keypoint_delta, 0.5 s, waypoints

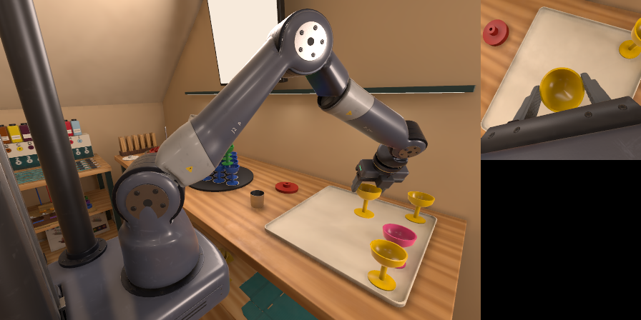R 393 296 616, 8 82 57, 99 0 -13, 70. Base. Camera 445, -1 30 95, 100 2 0

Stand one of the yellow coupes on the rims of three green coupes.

R386433596505501500493501502 B500500500
